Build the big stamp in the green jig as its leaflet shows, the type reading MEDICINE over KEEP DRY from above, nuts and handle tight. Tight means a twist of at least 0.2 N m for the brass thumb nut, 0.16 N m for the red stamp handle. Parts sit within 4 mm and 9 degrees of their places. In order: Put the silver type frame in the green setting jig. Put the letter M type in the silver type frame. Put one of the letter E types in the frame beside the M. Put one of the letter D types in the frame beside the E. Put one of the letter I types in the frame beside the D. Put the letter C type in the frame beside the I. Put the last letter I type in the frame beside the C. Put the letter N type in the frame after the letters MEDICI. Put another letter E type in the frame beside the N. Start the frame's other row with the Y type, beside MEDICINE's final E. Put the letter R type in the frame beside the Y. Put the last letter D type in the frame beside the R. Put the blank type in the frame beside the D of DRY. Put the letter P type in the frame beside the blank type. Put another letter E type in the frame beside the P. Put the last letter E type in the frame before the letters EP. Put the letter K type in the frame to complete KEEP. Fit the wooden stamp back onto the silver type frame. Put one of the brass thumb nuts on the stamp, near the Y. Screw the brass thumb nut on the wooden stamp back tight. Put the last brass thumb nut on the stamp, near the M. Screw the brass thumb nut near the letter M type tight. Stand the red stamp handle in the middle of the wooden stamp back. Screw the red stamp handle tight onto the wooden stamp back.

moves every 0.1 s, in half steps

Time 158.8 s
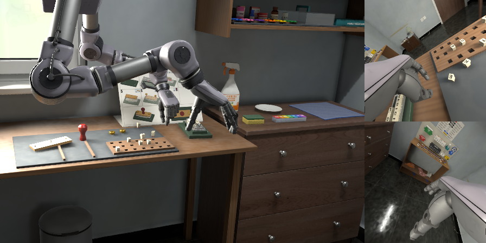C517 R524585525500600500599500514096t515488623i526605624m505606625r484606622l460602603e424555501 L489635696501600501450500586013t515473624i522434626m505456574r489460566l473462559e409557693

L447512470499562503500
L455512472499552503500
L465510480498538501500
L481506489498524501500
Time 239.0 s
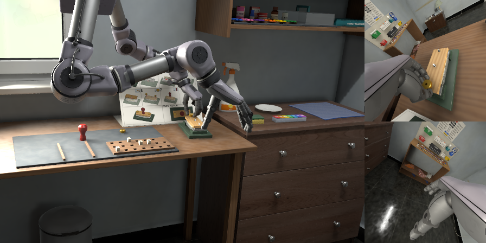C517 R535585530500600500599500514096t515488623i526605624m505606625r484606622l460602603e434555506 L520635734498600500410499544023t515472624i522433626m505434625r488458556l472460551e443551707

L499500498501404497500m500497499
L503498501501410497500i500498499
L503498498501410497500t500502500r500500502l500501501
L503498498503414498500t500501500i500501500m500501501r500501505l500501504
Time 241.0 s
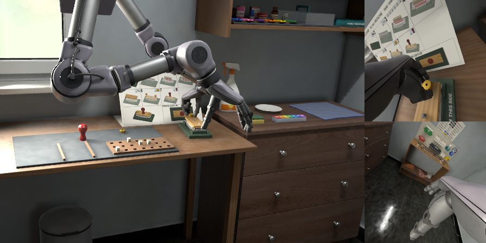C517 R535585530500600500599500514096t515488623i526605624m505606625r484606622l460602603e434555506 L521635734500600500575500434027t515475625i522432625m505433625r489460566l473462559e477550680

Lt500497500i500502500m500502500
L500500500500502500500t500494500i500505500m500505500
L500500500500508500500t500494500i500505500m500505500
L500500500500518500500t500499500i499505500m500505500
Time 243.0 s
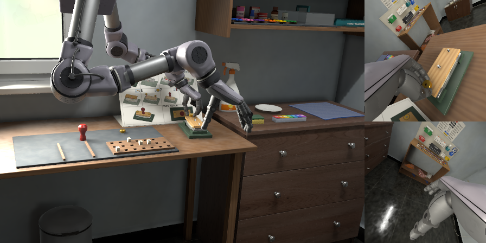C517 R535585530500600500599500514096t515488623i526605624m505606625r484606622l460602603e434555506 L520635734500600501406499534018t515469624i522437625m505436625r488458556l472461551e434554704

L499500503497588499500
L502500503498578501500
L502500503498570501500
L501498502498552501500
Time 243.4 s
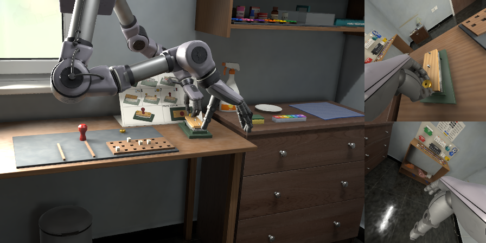C517 R535585530500600500599500514096t515488623i526605624m505606625r484606622l460602603e434555506 L520635735501600501439500579018t515469624i522436625m505436625r488458556l472461551e455547708

L502498499498524501500
L500498500498506501500
hold
Lt501479493i499510497m500511496r500499500l500499500
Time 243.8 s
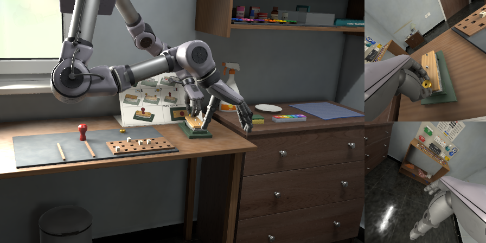C517 R535585530500600500599500514096t515488623i526605624m505606625r484606622l460602603e434555506 L520635735500600500444500583018t515469624i522437625m505436625r488458556l472461551e462544708

L502500499500498500500t501490497i500505499m500505498
L503500501500494500500t501500500i500499500m500501500r500501500l500501500
L501500502500482500500t500501500m500499500r500501500l500501500
L501500502500464500500i500499500
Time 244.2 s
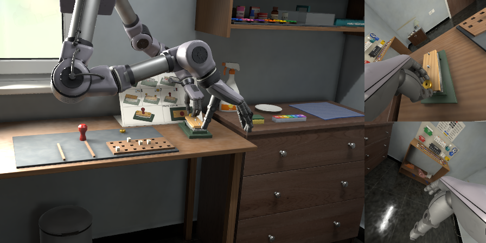C517 R535585530500600500599500514096t515488623i526605624m505606625r484606622l460602603e434555506 L520635735500600500436500577022t515472625i522435625m505435625r488458556l472461551e458545708

L498502501501438502500t500500499m500499500
L498502501500412500500t500501500i500499500m500499500
L499500498501404497500t500502500i500498500m500497500
L499500498501406497500m500498499
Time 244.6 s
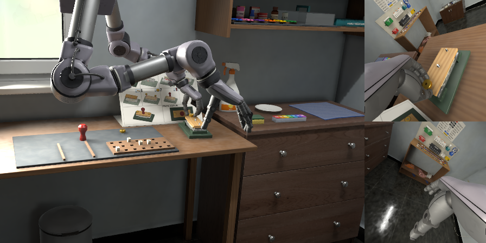C517 R535585530500600500599500514096t515488623i526605624m505606625r484606622l460602603e435555506 L520635735499600500405499532024t515472624i522433625m505433625r488458556l472461551e436553705

L502500499501412497500m500499500
L502500499502412499500t500501500r500501502l500500502
L501500497502414499500i500501500r500501505l500501505
L502500499502410499500r500501505
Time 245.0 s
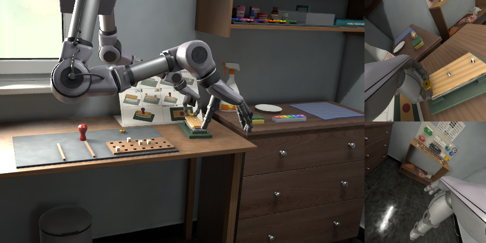C517 R535585530500600500599500514096t515488623i526605624m505606625r484606622l460602603e434555506 L520635734500600499409499459026t515474624i522432625m505432625r488459559l473462554e428559694

L504500499502408499500r500501506l500501504
L503502501503406501500r500501505l500501503
L502502499504398502500i500499500l500500503
L502502499504396502500r500500502l500500502
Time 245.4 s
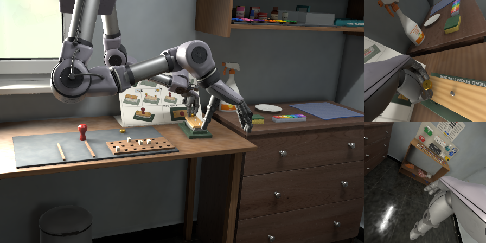C517 R535585530500600500599500514096t515488623i526605624m505606625r484606622l460602603e434555506 L520635734500600499459499409026t515474624i522432625m505432625r489460565l473462558e436563682

L503500501503394501500
L502500503501394502500r500500501
L501500502502394503500
L502498499501396504500
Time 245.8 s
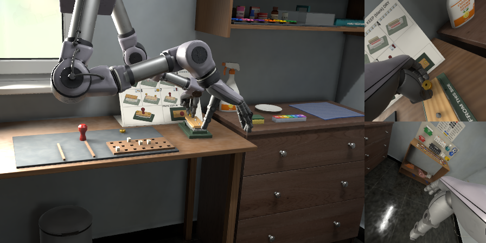C517 R535585530500600500599500514096t515488623i526605624m505606625r484606622l460602603e434555506 L521635735501600500536499407027t515474624i522432625m505432625r489460566l473462559e456561677

L502498499499400503500
L501498502501418504500
L498496501501456504500
L497496499499486503500
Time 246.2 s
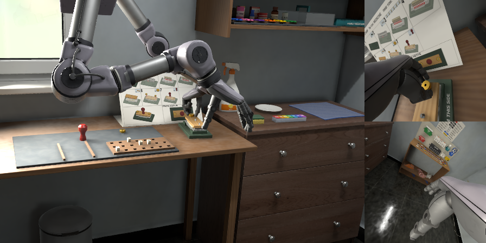C517 R536585530500600500599500514096t515488623i526605624m505606625r484606622l460602603e434555506 L521635735501600500575500434027t515474624i522432625m505432625r489460566l473462559e477549680

hold
hold
hold
Lt500499500m500501500
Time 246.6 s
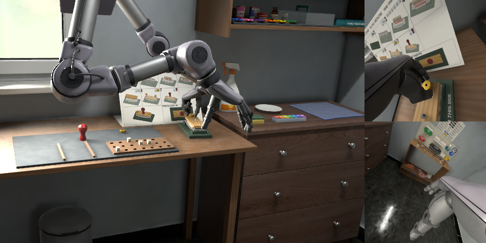C517 R535585530500600500599500514096t515488623i526605624m505606625r484606622l460602603e434555506 L521635735500600500575500434027t515474624i522432625m505432625r489460566l473462559e478549680

L499500498500504500500t500496500i500504500m500504500
L502500499500506500500t500495500i500505500m500505500
L499500498500514500500t500495500i500505500m500505500
L500500500500526500500t500501500i500505500m500501500
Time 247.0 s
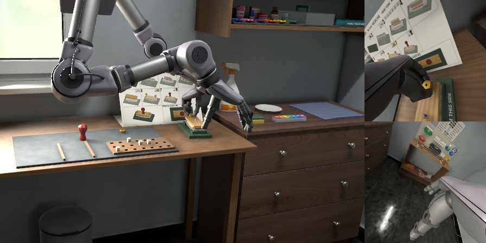C517 R535585530500600500599500514096t515488623i526605624m505606625r484606622l460602603e434555506 L521634735500600500569500428021t515472625i522436626m505436626r489460566l473462559e475551680

L499502498500554500500t501493498i500503499m500504498
L502502499500586500500t501484495i500506498m500507497r500500497l500500498
L498502497500604500500t502476492i499509496m500511495
L497502499500606500500r500500497l500500497
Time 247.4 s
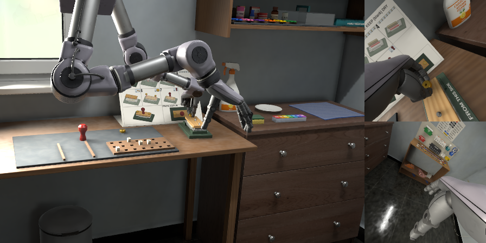C517 R535585530500600500599500514096t515488623i526605624m505606625r484606622l460602603e434555506 L521635734499600500512500401017t516469624i522437625m505436625r489460563l473462557e456561677

L497500499500608500500i499510496m500512495r500500497
L497500499501606497500i499510497l500500498
L497500502501606497500t501478492r500500497l500500498
L497500502499604498500
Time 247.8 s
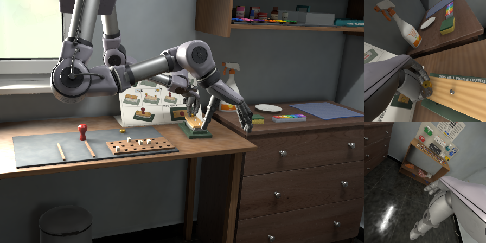C517 R535585530500600500599500514096t515488623i526605624m505606625r484606622l460602603e435555506 L521635734499600500437500422017t516469624i522437625m505437625r489460560l473462555e435563682

L498500504499596498500r500499497l500499498
L498500504499592498500
L498500504499588498500
L499500506499588498500t500478492r500499498l500499498
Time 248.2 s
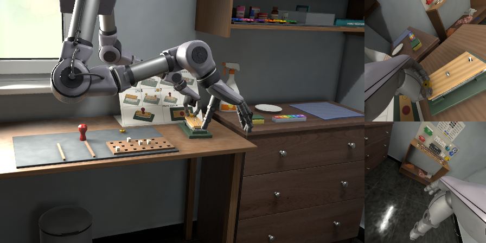C517 R535585530500600500599500514096t515488623i526605624m505606625r484606622l460602603e434555506 L520635734500600501402500480017t516469624i522437625m505437625r488459557l473461553e428559694

L501500504498586501500
L501500504498586501500
L501500504497590499500
L502500506497588499500
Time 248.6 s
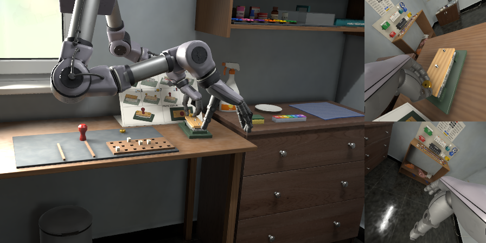C517 R535585530500600500599500514096t515488623i526605624m505606625r484606622l460602603e434555506 L520635734500600501410499544017t516469624i522438625m505437625r488458556l472461551e437553706

L502500506499580498500
L503500505500572500500
L502500503498560501500
L502498503498538501500
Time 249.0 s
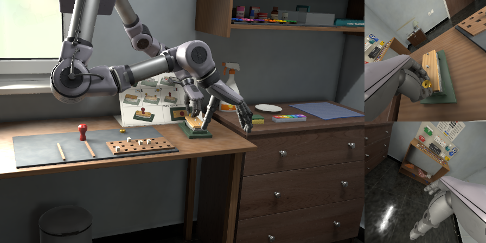C517 R535585530500600500599500514096t515488623i526605624m505606625r484606622l460602603e434555506 L520635735501600500442500582017t516469624i522437625m505437625r488458556l472461551e459545708

L503500501500490500500
hold
Lt499479493r500499500l500499500
L504500502
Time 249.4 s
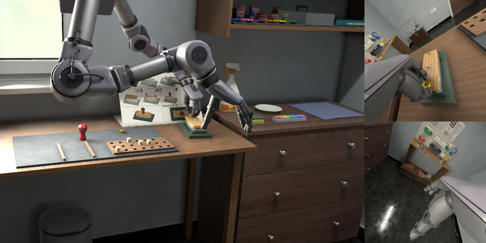C517 R535585530500600500599500514096t515488623i526605624m505606625r484606622l460602603e434555506 L520635734500600500437500577017t515469624i522437625m505436625r488458556l472460551e456546708

hold
hold
L505500504500496500500t500484495i500507498m500509497
L507500503501490502500t500494498i500502499m500503499
L505500504501474502500t500501500i500499500m500499500
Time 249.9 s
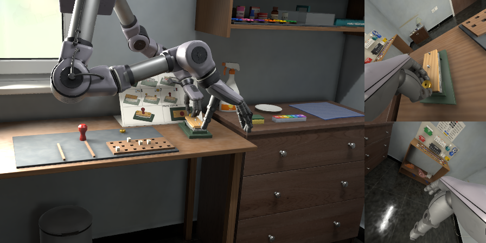C517 R535585530500600500599500514096t515488623i526605624m505606625r484606622l460602603e434555506 L520635734500600500434500575018t514470624i522437625m505436625r488457556l472460551e455547708

L505500504500454500500
L503500505500428500500i500499500m500499500
L501500502500408500500t499500500m500499500
L499500498501404497500t500502500i500499500m500497500
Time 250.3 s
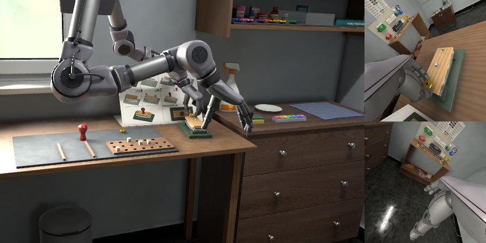C517 R535585530500600500599500514096t515488623i526605624m505606625r484606622l460602603e435555506 L521635735498600500406498534022t514472624i522434625m505435625r488457556l472460551e438553706

L501500497501410497500m500498500
L503500498501410497500
L504500499502412499500
L502500499502412499500r500501503l500501502
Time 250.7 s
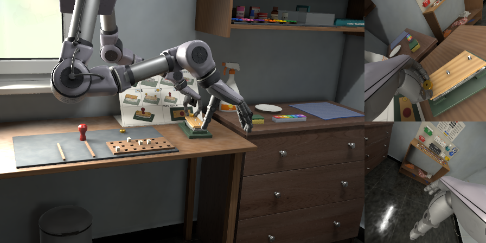C517 R535585530500600500599500514096t515488623i526605624m505606625r484606622l460602603e434555506 L521635735499600499405499469026t514474624i522433625m505433625r488457556l472460551e430559694

L502500499502410499500r500502505l500501504
L502502499503408501500l500501504
L503502501503402501500l500501502
L503500501503398501500i500499500r500500502l500501502
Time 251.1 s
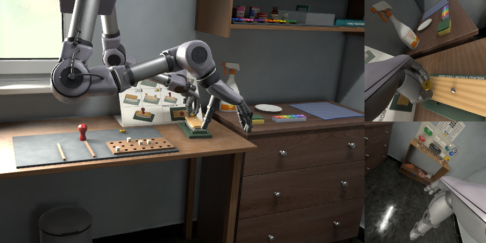C517 R535585530500600500599500514096t515488623i526605624m505606625r484606622l460602603e434555506 L521635735500600499448499415026t514474624i522433625m505433625r489459561l473461555e436563683

L503500501503398501500r500501503l500501503
L503500501501396502500r500501503
L503500501501398502500
L501498502501398502500r500500502l500500501
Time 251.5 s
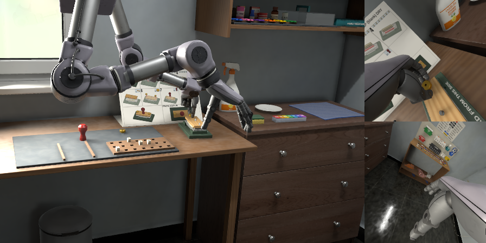C517 R535585530500600500599500514096t515488623i526605624m505606625r484606622l460602603e434555506 L521635735501600499521499402026t514474624i522432625m505433625r489460564l473462558e455561678

L501498502499404503500
L501498502499410503500l500500501
L500498500501440504500r500500501
L499496498501476504500
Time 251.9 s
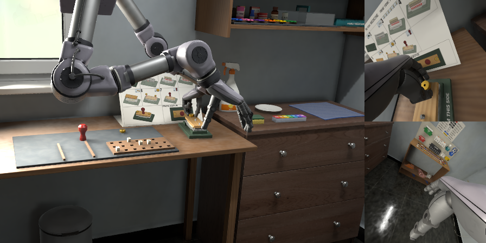C517 R536585530500600500599500514096t515488623i526605624m505606625r484606622l460602603e434555506 L522635735501600500573499432027t514474624i522432625m505432625r489460565l473462559e478549680

hold
hold
L500500500
hold
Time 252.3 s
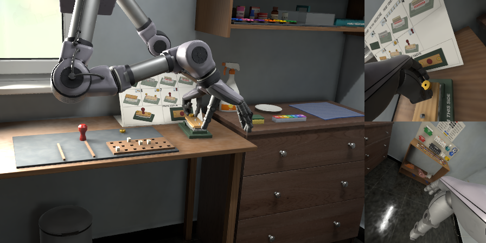C517 R535585530500600500599500514096t515488623i526605624m505606625r484606622l460602603e434555506 L521635735500600500575500434027t514474624i522432625m505432625r489460566l473462559e479548680

hold
L499500498
hold
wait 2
Lt501499500i500501500m500501500
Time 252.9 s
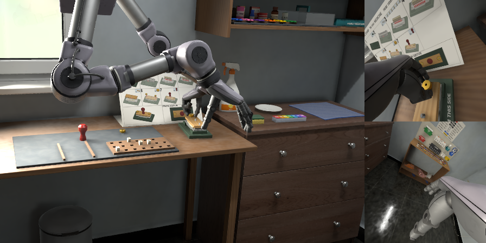C517 R535585530500600500599500514096t515488623i526605624m505606625r484606622l460602603e434555506 L521635735500600500575500434027t514474624i522432625m505432625r489460566l473462559e479548680

L500500500499502498500t501496500i500504500m500505500
L497500499499506498500t500495500i500505500
L497500499500516500500i500505500m500501500
L499502498500528500500t499500500i500501500m500501500
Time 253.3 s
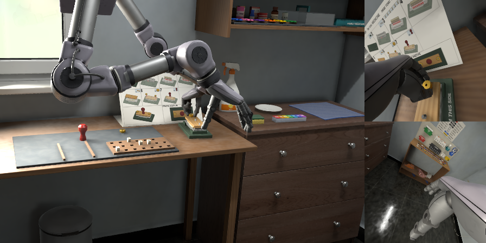C517 R535585530500600500599500514096t515488623i526605624m505606625r484606622l460602603e434555506 L521635735500600500571500429021t515472625i522436626m505435626r489460566l473462559e475551680

L499502498500556500500t500492498i500503499m500505498r500500499
L499502498500588500500t501484495i499507497m500509496r500500497l500500497
L497502499500602500500t502477492i499511496m500512495
L497502499500608500500r500500497
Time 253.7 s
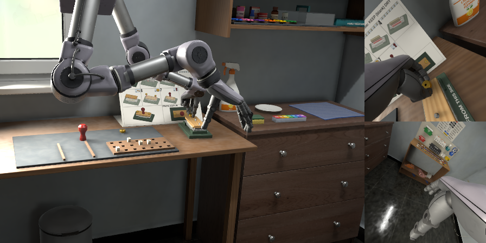C517 R535585530500600500599500514096t515488623i526605624m505606625r484606622l460602603e435555506 L521635734499600499521499402018t516470624i522437625m505436625r489460563l473462557e456561677

L497500499499608498500r500500497l500500498
L497500502499608498500l500500498
L497500502501606497500r500500497l500500498
L497500502501602497500
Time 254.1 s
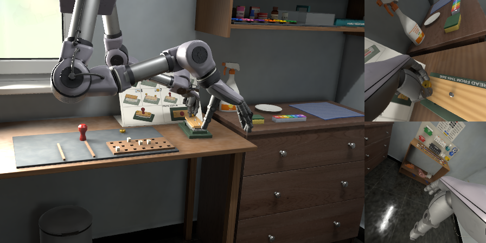C517 R535585530500600500599500514096t515488623i526605624m505606625r484606622l460602603e434555506 L521635734499600500443499418017t516469624i522438625m505437625r489460560l473462555e435563683

L498500504499598498500r500499497l500499498
L498500504499592498500
L498500504499588498500
L499500506500586500500t500479492r500499499l500499498
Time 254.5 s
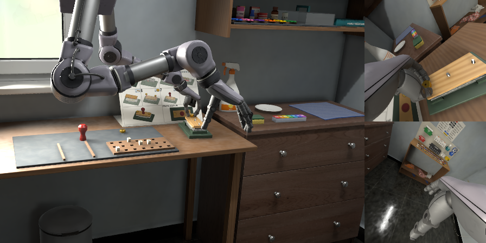C517 R535585530500600500599500514096t515488623i526605624m505606625r484606622l460602603e434555506 L520635734499600500404499473017t516469624i522437625m505437625r488459557l473461553e429559694

L499500506500586500500
L499500506498588501500
L502500506497592499500r500499499l500499499
L502500506497590499500
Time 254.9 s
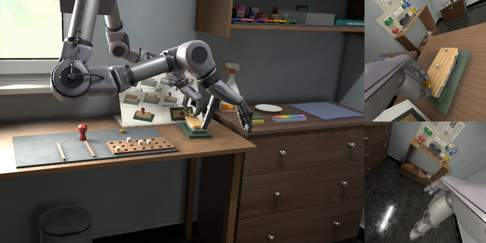C517 R535585530500600500599500514096t515488623i526605624m505606625r484606622l460602603e434555506 L520635734499600501408499539017t516469624i522438625m505437625r488458556l472460551e438553706

L502500506497578499500
L502500506498570501500
L502498503500560500500
L504498502500534500500
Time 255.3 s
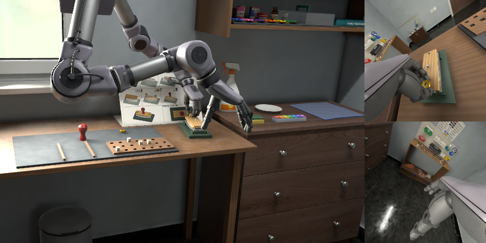C517 R535585530500600500599500514096t515488623i526605624m505606625r484606622l460602603e434555506 L520635734501600501440500580017t516469624i522437625m505437625r488457556l472460550e459546708

hold
hold
hold
L501500502500500500500
hold
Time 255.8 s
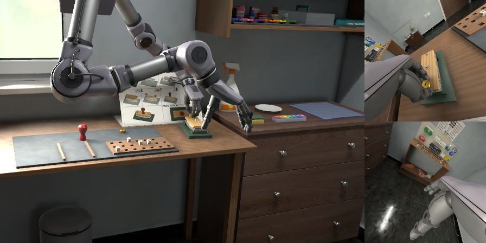C517 R535585530500600500599500514096t515488623i526605624m505606625r484606622l460602603e434555506 L520635734500600501444500583017t516469624i522437625m505437625r488457556l472460550e462544708

hold
Lt498479493
Lt498484495i499508498m500508497
L503498501500496500500t500495498i500503499m500503499
L504498502498490501500t501500500i500499500m500499500
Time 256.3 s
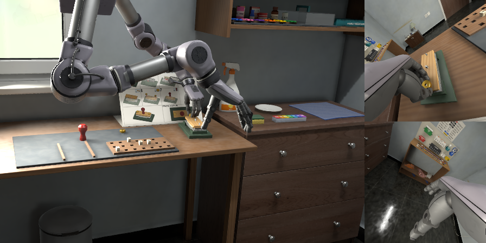C517 R535585530500600500599500514096t515488623i526605624m505606625r484606622l460602603e434555506 L520635734500600501443500582018t516470624i522437625m505436625r488457556l472460550e461545708

L504500502498474501500t501500500
L504500502501454502500t500501500i500499500
L498502501503428501500i500499500m500499500
L500502500502408499500t499501500i500499500m500498500
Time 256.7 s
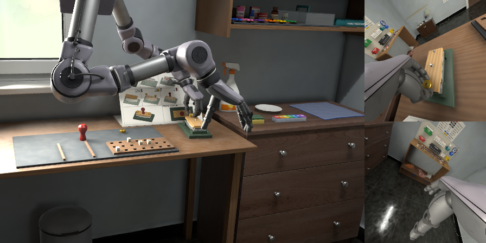C517 R535585530500600500599500514096t515488623i526605624m505606625r484606622l460602603e434555506 L521635735498600501419498559023t516472624i522434625m505435625r488457556l472460550e446550707

L499500498499404498500
L499500498501408497500t500501500
L502500499501410497500
L502500499501414497500
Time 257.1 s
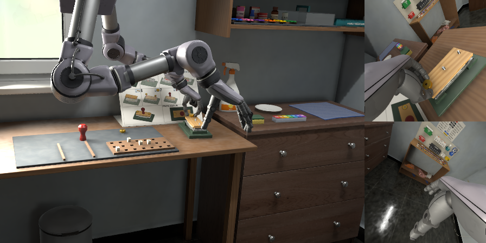C517 R535585530500600500599500514096t515488623i526605624m505606625r484606622l460602603e434555506 L520635734499600499400499492024t516473624i522434625m505433625r488457556l472460550e430557699

L502500499502414499500
L502500499503410501500
L502502499503408501500
L503502501503404501500r500500501l500500501
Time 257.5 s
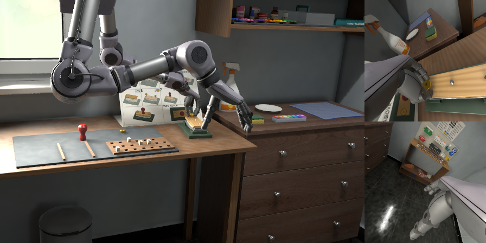C517 R535585530500600500599500514096t515488623i526605624m505606625r484606622l460602603e434555506 L521635734500600498427499432025t516473624i522434625m505433625r488457556l472460550e432562686

L501502502503398501500i500499500m500499500r500501505l500501504
L503502501503392501500t499501500r500502506l501502505
L503500501502396503500
L501500502502394503500l500501502
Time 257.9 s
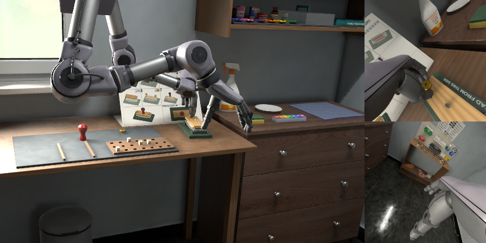C517 R535585530500600500599500514096t515488623i526605624m505606625r484606622l460602603e434555506 L521635734501600499496499400026t516474624i522433625m505432625r489459562l473461555e447563678

L501500502501396502500r500500502l500501502
L500500500499398503500r500501503l500501503
L500498500501406504500i500499500
L500496500501432504500r500500502l500500502
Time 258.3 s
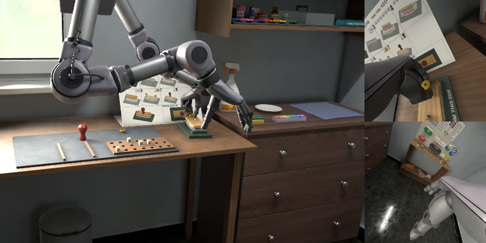C517 R535585530500600500599500514096t515488623i526605624m505606625r484606622l460602603e434555506 L521636735502600500565499424027t515474624i522433625m505431625r489460564l473463558e472553679

L499496498499468503500
Lr500500501
L496500498499498503500
hold
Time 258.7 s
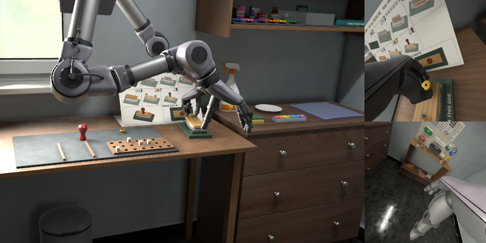C517 R535585530500600500599500514096t515488623i526605624m505606625r484606622l460602603e434555506 L521635735501600500575500434027t515474624i522432625m505432625r489460566l473462559e478549680

hold
Lt500501500
L500500500500502500500t500498500i500503500m500504500
L502500499500506500500t500497500i500504500m500505500
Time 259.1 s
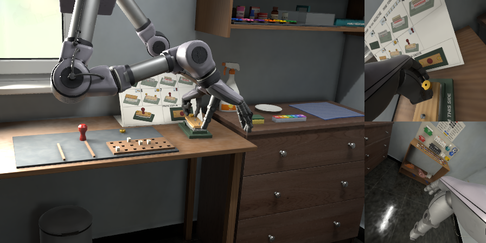C517 R535585530500600500599500514096t515488623i526605624m505606625r484606622l460602603e434555506 L521635735500600500575500434027t515474624i522432625m505432625r489460566l473462559e478549680

L499500498500514500500i500504500m500505500
L499500498500524500500t500497501i500504500m500500499
L500502500500536500500t500502500i500504500m500499499
L500502500500548500500t499500500i500501500m500502500
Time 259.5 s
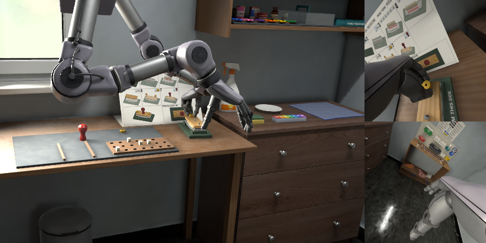C517 R535585530500600500599500514096t515488623i526605624m505606625r484606622l460602603e434555506 L521635735500600500561500421021t515472625i522437626m505435625r489460566l473462559e471554679

L499502498500554500500t501488496i500505498m500508498r500500499l500500499
L499502498500556500500t502475491i499510496m500513495r500500497l500500497
L500500500500558500500t503469488i499515495m500514494
L500500500499558498500t502471489i499515495r500500497l500500498
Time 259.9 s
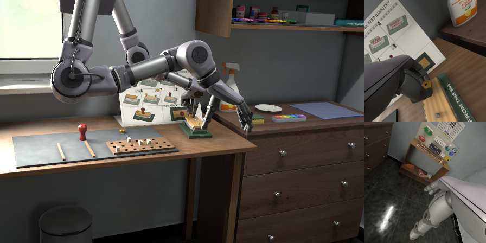C517 R535585530500600500599500514096t515488623i526605624m505606625r484606622l460602603e434555506 L521635734499600500523500403018t517470624i522436625m505438625r489460563l473462557e457560677

L500500500499556498500t501472489i499516494r500500497l500500498
L500500500500556500500l500500498
L500500500500546500500r500500497l500500498
L500500500499530498500
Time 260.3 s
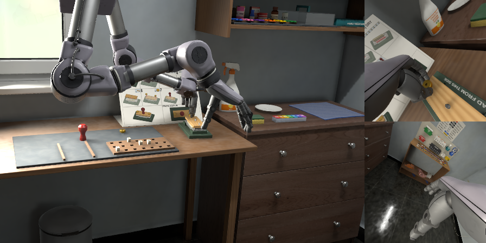C517 R535585530500600500599500514096t515488623i526605624m505606625r484606622l460602603e435555506 L521635734499600500484500401017t517470624i522436625m505439625r489460560l473462554e445563678

L502500499500486500500r500499497l500499498
hold
hold
Lt501472489r500499499l500499499
